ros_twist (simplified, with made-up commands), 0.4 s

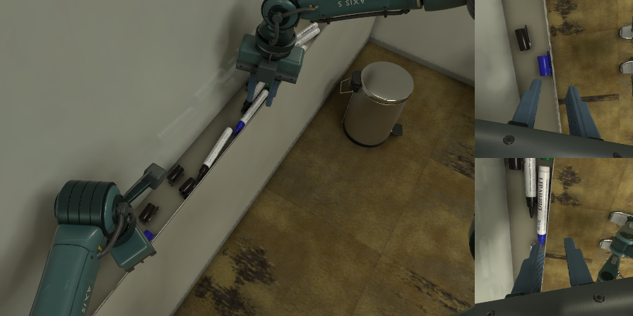R 516 -371 87, 5 12 -99, -94 -33 -9, 26. L 526 -8 84, 5 -21 -98, -93 34 -12, 31. Camera 257 148 765, 27 -47 -84, -84 -54 3

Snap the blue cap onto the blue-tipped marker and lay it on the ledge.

right_twist: {linear: {x: 0.049, y: 0.012, z: -0.094}, angular: {x: 0.08, y: 0.01, z: -0.70}}
right_gripper: {position: 0.026}
left_twist: {linear: {x: 0.027, y: -0.019, z: -0.075}, angular: {x: -0.12, y: 0.05, z: 0.70}}
left_gripper: {position: 0.031}
